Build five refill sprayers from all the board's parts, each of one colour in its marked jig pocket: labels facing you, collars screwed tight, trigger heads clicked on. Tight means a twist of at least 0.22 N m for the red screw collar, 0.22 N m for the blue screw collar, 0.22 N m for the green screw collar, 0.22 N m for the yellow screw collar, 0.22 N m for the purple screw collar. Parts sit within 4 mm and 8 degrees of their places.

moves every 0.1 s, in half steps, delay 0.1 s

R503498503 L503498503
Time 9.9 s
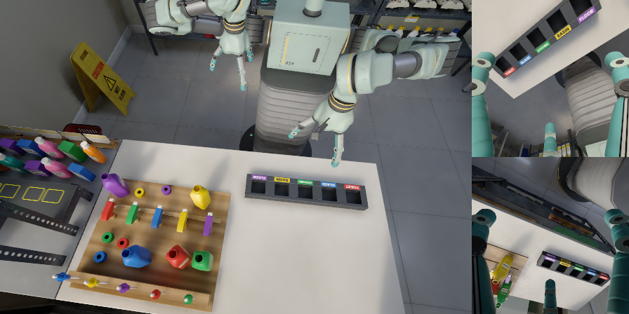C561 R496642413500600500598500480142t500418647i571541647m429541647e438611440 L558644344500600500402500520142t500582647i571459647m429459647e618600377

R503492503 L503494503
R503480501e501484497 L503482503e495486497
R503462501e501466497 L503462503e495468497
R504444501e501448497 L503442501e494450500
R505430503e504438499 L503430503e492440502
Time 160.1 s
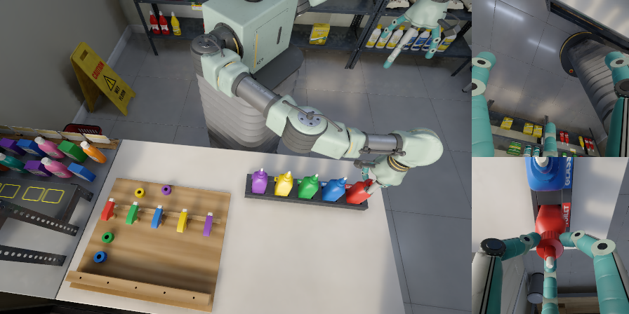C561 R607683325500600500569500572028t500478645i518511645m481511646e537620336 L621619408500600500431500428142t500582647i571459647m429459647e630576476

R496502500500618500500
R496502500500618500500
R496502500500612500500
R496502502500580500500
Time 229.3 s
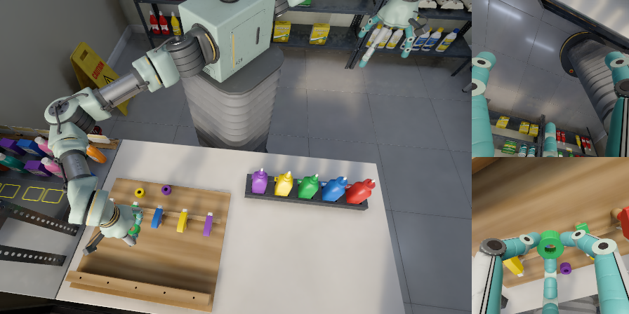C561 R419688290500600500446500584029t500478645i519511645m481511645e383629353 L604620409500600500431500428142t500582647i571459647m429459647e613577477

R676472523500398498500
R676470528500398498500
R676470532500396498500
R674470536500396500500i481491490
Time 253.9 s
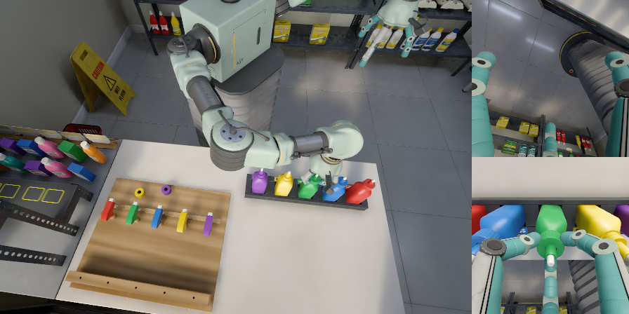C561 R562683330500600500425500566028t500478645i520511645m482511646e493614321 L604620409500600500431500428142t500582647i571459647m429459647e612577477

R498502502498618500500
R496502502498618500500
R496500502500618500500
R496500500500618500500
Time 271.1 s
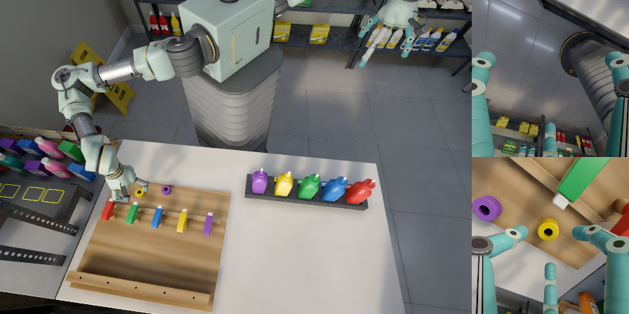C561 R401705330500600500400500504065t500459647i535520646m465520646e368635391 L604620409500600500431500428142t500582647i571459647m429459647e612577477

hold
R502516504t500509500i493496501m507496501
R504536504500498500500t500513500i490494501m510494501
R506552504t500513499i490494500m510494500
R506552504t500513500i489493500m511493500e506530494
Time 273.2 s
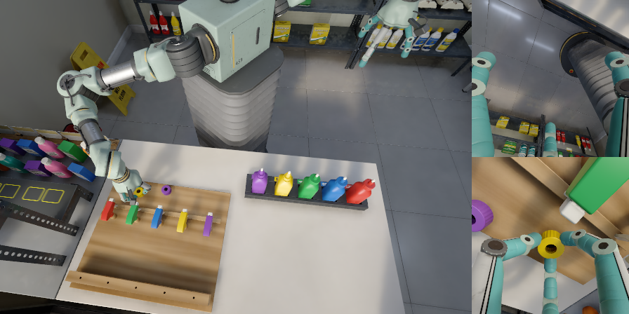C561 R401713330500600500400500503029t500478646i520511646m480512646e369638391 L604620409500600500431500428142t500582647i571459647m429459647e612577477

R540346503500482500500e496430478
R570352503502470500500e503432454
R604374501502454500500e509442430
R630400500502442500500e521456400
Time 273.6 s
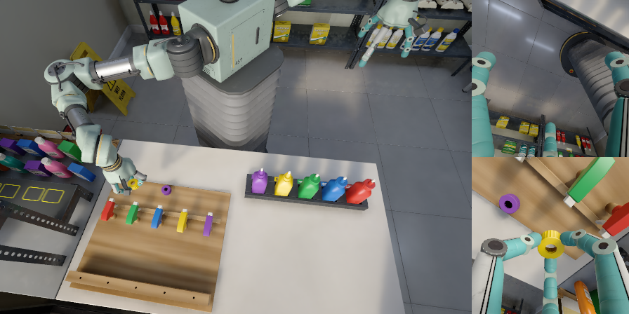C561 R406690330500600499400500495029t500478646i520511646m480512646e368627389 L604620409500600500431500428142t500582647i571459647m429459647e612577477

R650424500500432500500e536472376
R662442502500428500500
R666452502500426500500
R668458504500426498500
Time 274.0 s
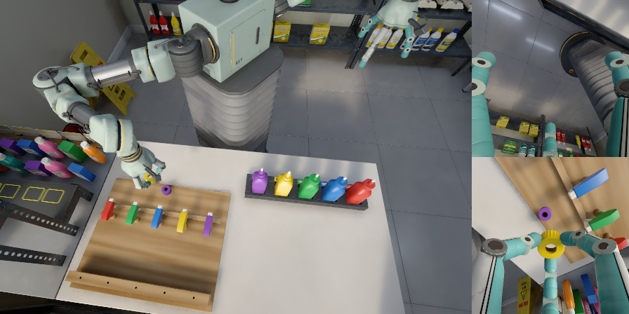C561 R429676329500600500408500461029t500478646i520511646m480512646e372621371 L604620409500600500431500428142t500582647i571459647m429459647e612577477

R668464502500426498500
R668470504502424498500i479491490
R670476502500424500500
R670480502500424500500
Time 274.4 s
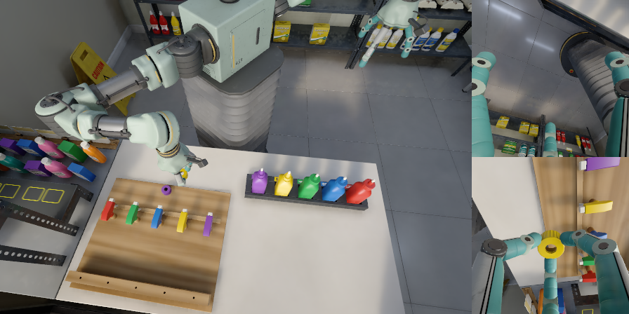C561 R460670329500600500436500423029t500479646i520512646m480512646e394619339 L604620409500600500431500428142t500582647i571459647m429459647e612577477

R672484502500424498500e672498378 Le500500498
R672486502500424498500
R670488502500424498500
R670490502500424500500
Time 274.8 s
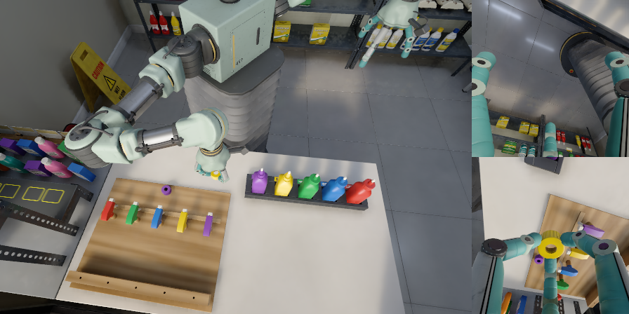C561 R484668329500600500469500405029t500479646i520512646m480512646e415619324 L604620409500600500431500428142t500582647i571459647m429459647e612576477

R670494502500424498500
R670496502500426498500
R664498502498428498500
R652498502498434498500
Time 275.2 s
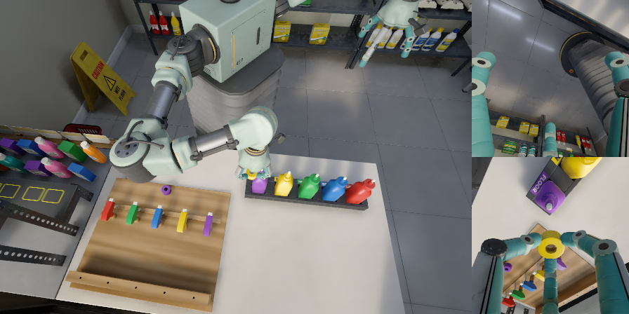C561 R512667329500600501511501401029t500479646i519512646m480512646e444617315 L604620409500600500431500428142t500582647i571459647m429459647e612576477

R624498504498444498500
R594498503500456498500
R556498503i480489490m520490490
R526498502498486498500
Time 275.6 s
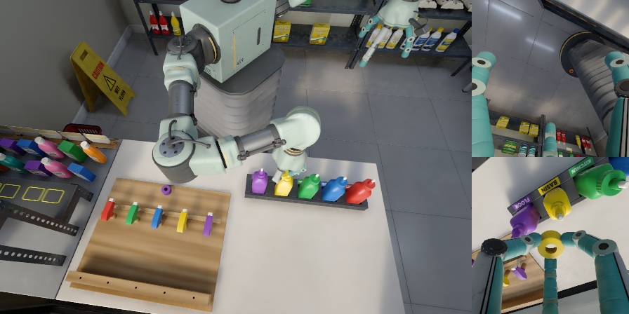C561 R536667329500600501546501411029t500479646i519512646m480512646e468614314 L604620409500600500431500428142t500582647i571459647m429459647e612576478

hold
hold
hold
hold
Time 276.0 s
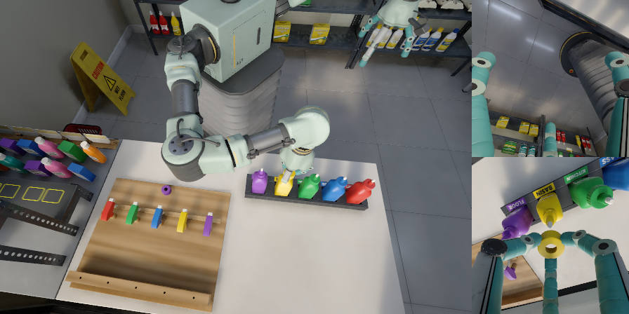C561 R538667329500600500549500413029t500479646i520512646m480512646e469614314 L604620409500600500431500428142t500582647i571459647m429459647e612576478

hold
R504504510502492500500
R508510520502484500500
R510524526502480502500
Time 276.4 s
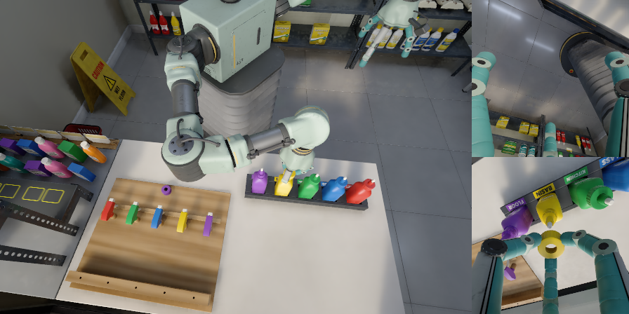C561 R539668329500600500551500414029t500479646i520512646m480512646e469614314 L604620409500600500431500428142t500582647i571459647m429459647e612576478

R508534524500482500500
R504544516
R500546508500494500500
R498542504
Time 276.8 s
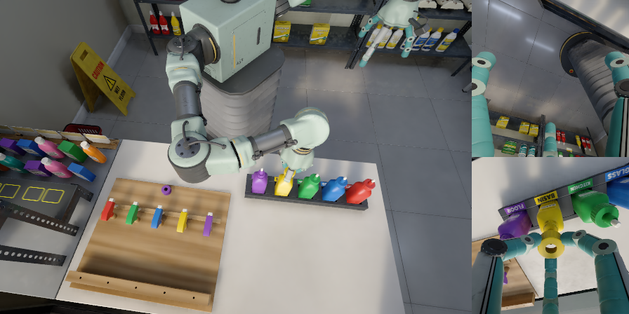C561 R540675332500600500559500419029t500479646i520512646m480512646e472618315 L604620409500600500431500428142t500582647i571459647m429459647e612576477

R498534502
R498522502
hold
hold
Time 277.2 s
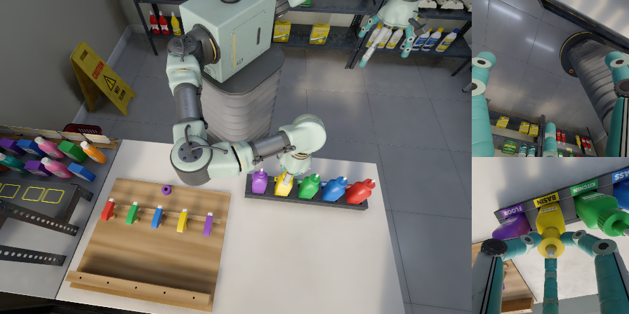C561 R540679333500600501559501419029t500479646i520512646m480512646e472620315 L604620409500600500431500428142t500582647i571459647m429459647e612576477

hold
hold
R498500502500502500500t500518491i475487485m524487486
R498504502500506500500t500519491i473487485m525486486
R498506502500516500500i473487484
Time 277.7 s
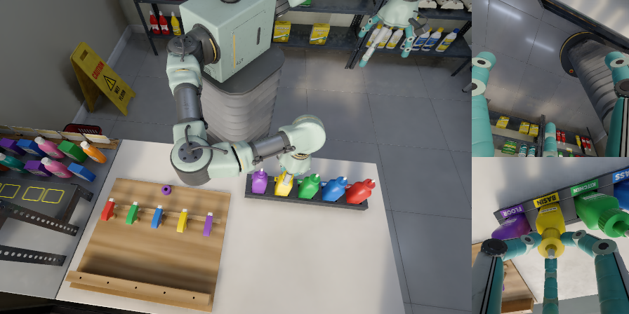C561 R540680333500600501558501419029t500479645i520512646m481512646e472621315 L604620409500600500431500428142t500582647i571459647m429459647e612576478

R500504502500530500500
R500500502498552500500
R498500502498578500500
R498500502500598500500
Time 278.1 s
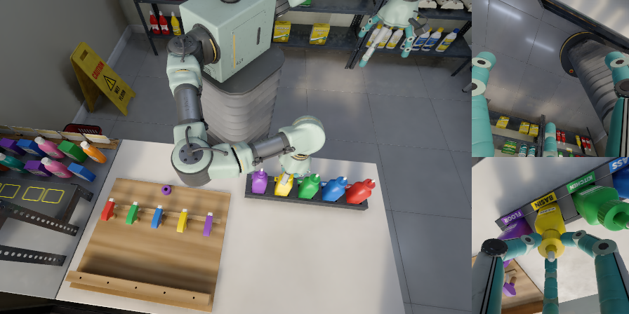C561 R540681333500600500542501409029t500479645i520512646m480512646e472622315 L604620409500600500431500428142t500582647i571459647m429459647e612576478

R498500502500610500500
R498500500500614500500
R498500500500616502500
R498500502500616502500
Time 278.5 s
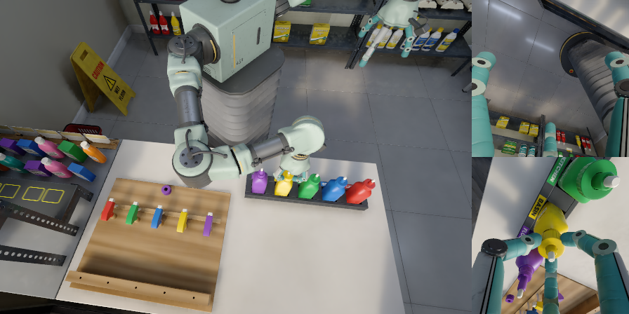C561 R540681333500600501483501401029t500479645i520512646m481512646e472626315 L604620409500600500431500428142t500582647i571459647m429459647e612576478

R498502502500616500500
R498502502498616500500
R498500502500616500500
R498500502500616502500
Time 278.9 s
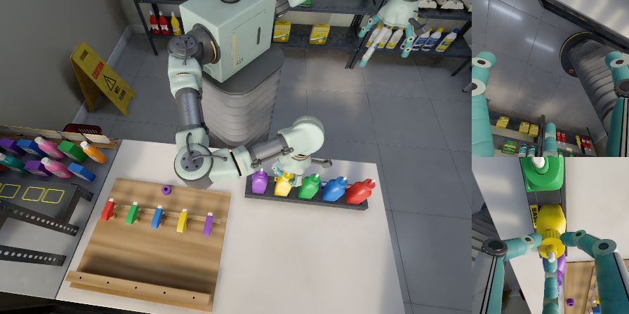C561 R540681332500600500427500432029t500479645i520512646m481512646e472630315 L604620409500600500431500428142t500582647i571459647m429459647e612576477

R498502502500616502500
R498500502500616502500
R498500502500614500500
R498500502500614500500
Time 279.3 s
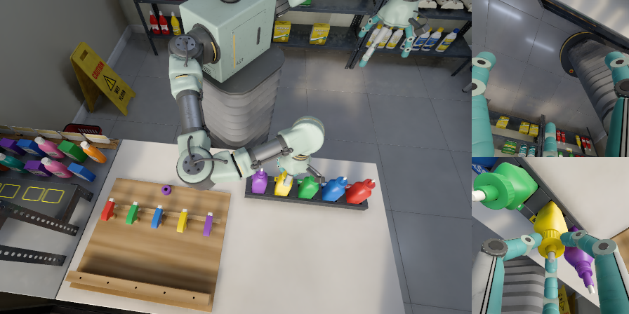C561 R540681332500600501400500491029t500479645i520512646m481512646e473633316 L604620409500600500431500428142t500582647i571459647m429459647e612576477

R498502502500614500500
R498502502500616502500
R498500502500616502500m525485485
R498500502500616502500
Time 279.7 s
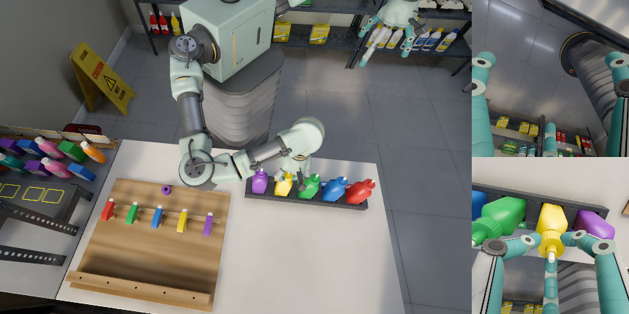C561 R540681332500600501415500552029t500479645i520512646m481512646e473638316 L604620409500600500431500428142t500582647i571459647m429459647e612576477

R498500504500616502500
R498500504500616500500
R498502504500616500500
R498502502500616500500
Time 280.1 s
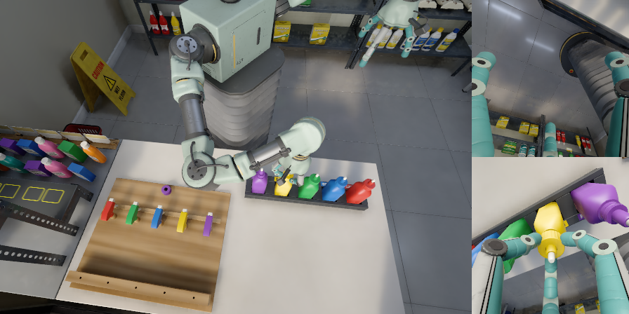C561 R540681332500600501464500593029t500479645i520512646m480512646e474642317 L604620409500600500431500428142t500582647i571459647m429459647e612576477

R498500502500616502500
R498500502500614502500
R498500504500614502500
R498502504500614500500
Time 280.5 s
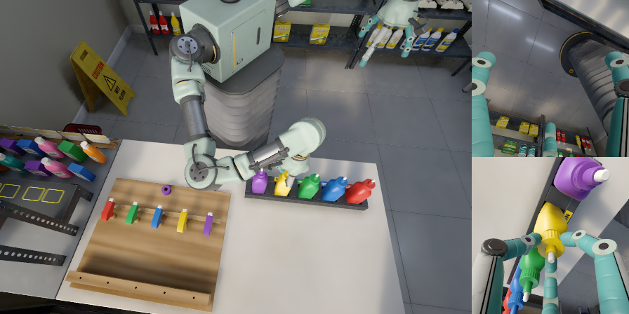C561 R540681332500600500528500596029t500479645i520512646m480512646e475646319 L604620409500600500431500428142t500582647i571459647m429459647e612576477

R498502504500616500500
R498502502500616500500
R500500502500616502500
R500500502500616502500
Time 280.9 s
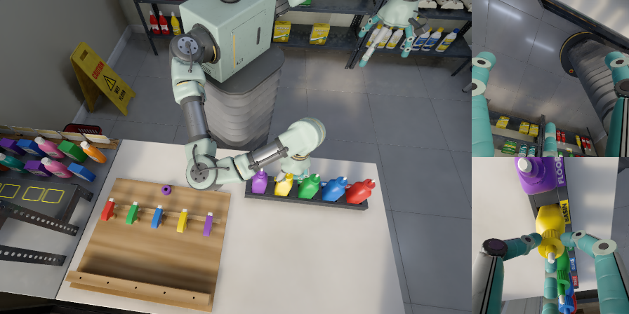C561 R540681332500600500580500560029t500479645i520512646m480512646e476648319 L604620409500600500431500428142t500582647i571459647m429459647e612576477

R500500502500616500500
R500502502500610500500
R498502502500578500500
R498500502500544500500
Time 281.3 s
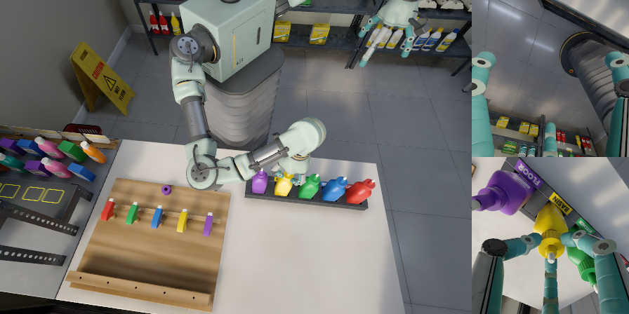C561 R540681333500600500600500500029t500479645i520512646m481512646e476648319 L604620409500600500431500428142t500582647i571459647m429459647e612576477

hold
hold
hold
hold
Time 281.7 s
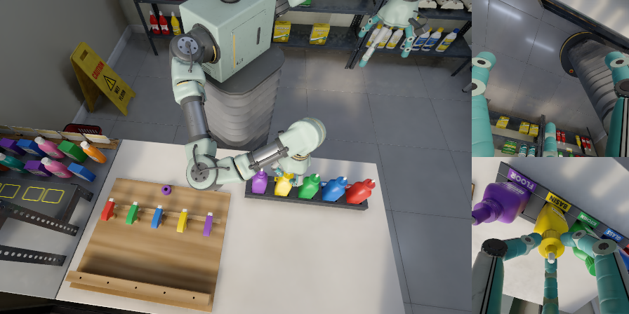C561 R540681333500600500599500487029t500479645i520512646m481512646e476648319 L604620409500600500431500428142t500582647i571459647m429459647e612576477

R500500502500496500500t500510496i485493494m513492494
R500500502500492500500t500499500i499500500m501500500e502492498
R500500502500480500500t500498500i501501500m499501500e498482494
R498502500500464500500t500498500i502501500m498501500e492470490
R498500500500426500500t500498500i503502500m498502500e488446484
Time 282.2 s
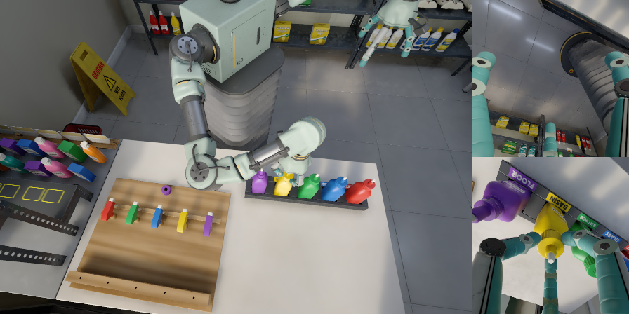C561 R540681333500600500600500493033t500477646i521513646m479513646e476647319 L604620409500600500431500428142t500582647i571459647m429459647e612576477

R498498500500390500500t500498500i502501500e488430482
R498496502500362500500
R498496502500352500500t500498500i501500500m499500500
R498496504502348500500t500498500i501500500m499500500
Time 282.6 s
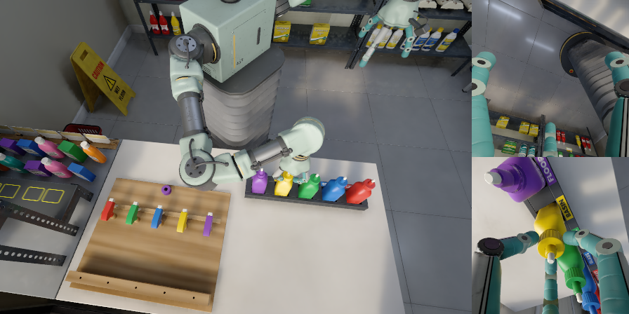C561 R540682332499600500586501550037t500474646i523514646m477514646e473637316 L604620409500600500431500428142t500582647i571459647m429459647e612576477

R500496502502348498500t500497500i502500500m498500500
R498498502502348500500
R500498502500348498500
R498498502500348500500t500499501
